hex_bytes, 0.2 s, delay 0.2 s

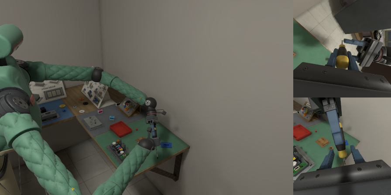R 93 957 1140, 31 47 82, 92 -35 -15, 52. L 90 937 1173, 15 72 -68, -34 -61 -72, 29. Base. Camera 1177, 2 49 87, 100 -4 0

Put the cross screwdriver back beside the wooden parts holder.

8077FE7FD8008008008747FF806801800800800FFF800800800
